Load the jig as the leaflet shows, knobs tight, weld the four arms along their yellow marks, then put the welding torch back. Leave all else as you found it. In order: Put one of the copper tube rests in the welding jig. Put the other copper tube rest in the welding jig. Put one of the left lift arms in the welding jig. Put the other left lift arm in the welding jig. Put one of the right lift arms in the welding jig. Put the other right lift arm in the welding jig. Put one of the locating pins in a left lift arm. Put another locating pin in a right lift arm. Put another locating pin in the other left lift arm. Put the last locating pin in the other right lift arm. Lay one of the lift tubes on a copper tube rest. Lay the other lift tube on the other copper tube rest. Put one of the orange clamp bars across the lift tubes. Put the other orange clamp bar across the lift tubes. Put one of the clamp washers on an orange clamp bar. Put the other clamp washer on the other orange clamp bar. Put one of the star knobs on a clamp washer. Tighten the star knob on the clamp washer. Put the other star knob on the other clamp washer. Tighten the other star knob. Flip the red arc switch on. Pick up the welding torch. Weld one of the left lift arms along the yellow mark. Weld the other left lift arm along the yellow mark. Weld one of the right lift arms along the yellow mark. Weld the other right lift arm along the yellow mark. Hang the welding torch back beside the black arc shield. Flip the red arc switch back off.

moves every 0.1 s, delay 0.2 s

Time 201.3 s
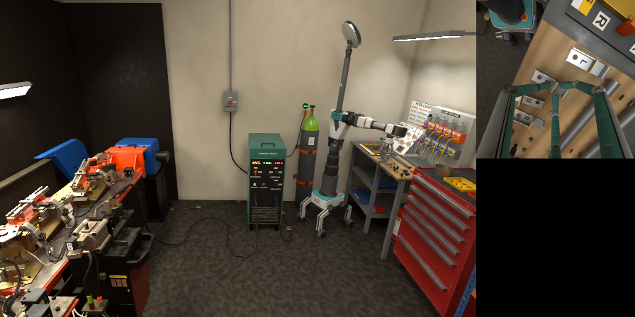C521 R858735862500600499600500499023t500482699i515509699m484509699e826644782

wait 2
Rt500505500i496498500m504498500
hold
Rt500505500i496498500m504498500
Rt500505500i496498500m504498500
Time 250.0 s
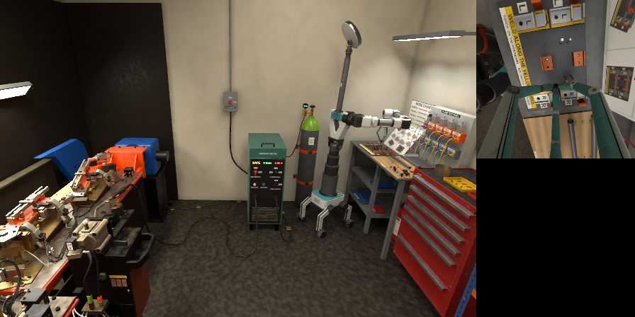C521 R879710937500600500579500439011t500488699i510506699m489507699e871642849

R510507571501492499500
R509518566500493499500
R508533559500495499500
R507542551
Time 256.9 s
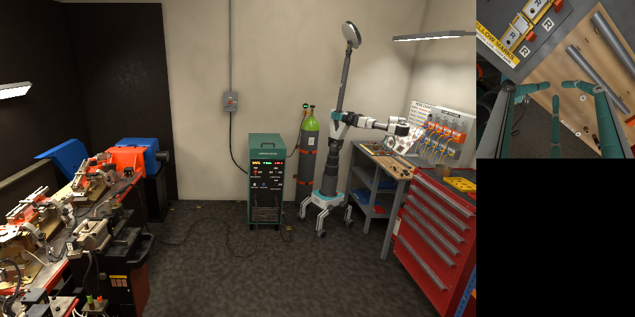C521 R861717866501600501521500402028t500480700i518510700m483510699e825642782

R483499429500516500500
R482499429499516501500
R482499428499516501500
R482499428499515501500e424496489
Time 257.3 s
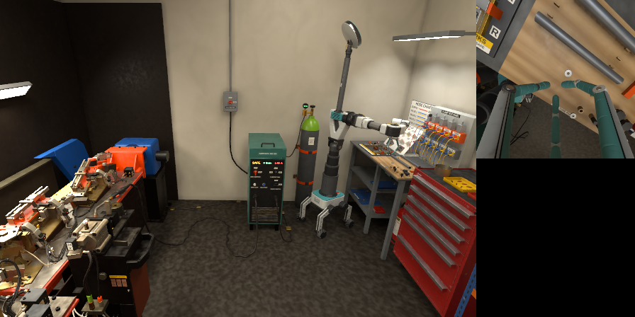C521 R856716843501600501504501400028t500480700i518510700m483510699e799640771

R483499428499514500500e426497493
R483500429500512500500e433499498
R484506432500509500500e442499501
R485513439e454500503
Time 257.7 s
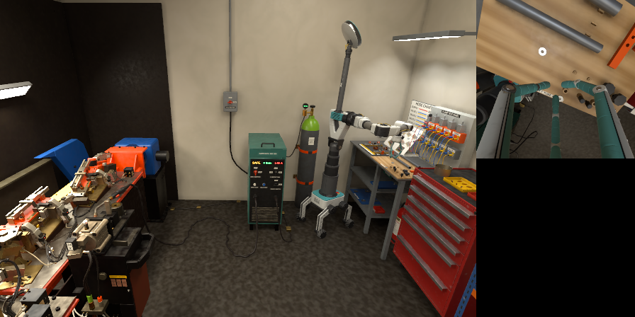C521 R852717823500600500489500401028t500480700i518510700m483510699e781639769

R489513457499502500500
hold
R498502492
hold
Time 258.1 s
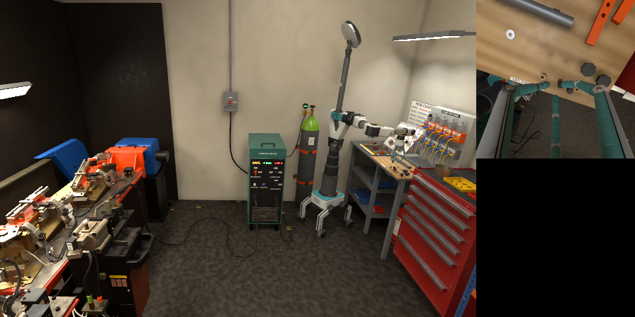C521 R847720802500600501481501402028t500480700i518510700m483510699e763639769

hold
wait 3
R501499502
hold
R501499502
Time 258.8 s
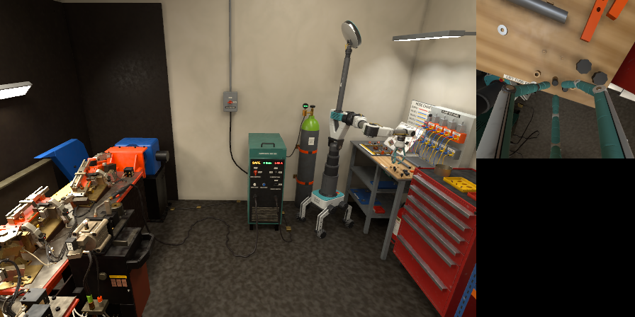C521 R847720800500600500481500402028t500480700i518510700m483510699e763639769

hold
hold
R499512502
R499524503
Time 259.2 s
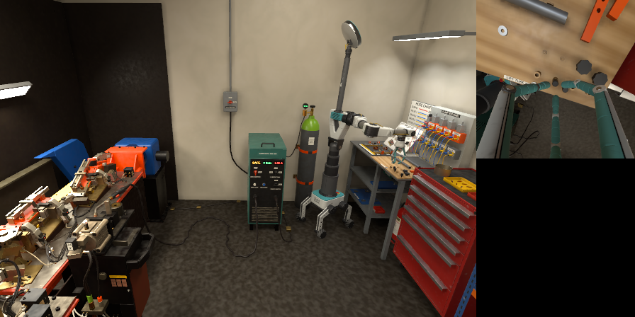C521 R847720801500600500481500402028t500480700i518510700m483510699e763639769

R499530502e504506499
R499526502
R499517501
R499508501
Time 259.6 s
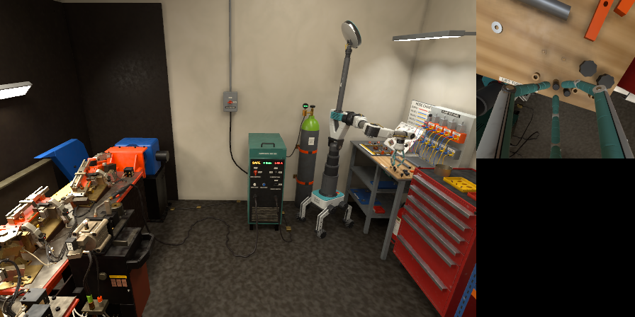C521 R847728801500600500481500402028t500480700i518510700m483510699e765640769

hold
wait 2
Rt500505500i495497500m504497500
hold
Rt500505500i495497500m504498500
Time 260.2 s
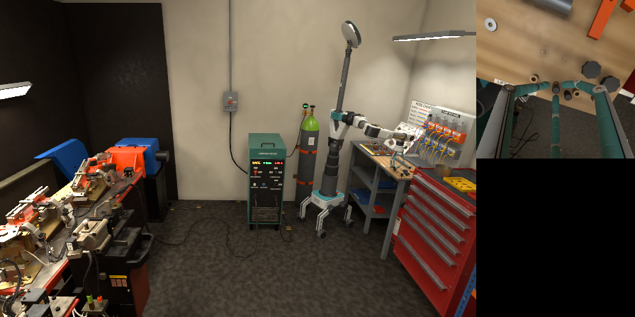C521 R847731801500600500481500402027t500480700i518510700m483510699e765640769

Rt500505500i495497500m504498500
Rt500505500i495497500m504498500
Rt500501500i499500500m501500500
Rt500505498i493496497m507496497
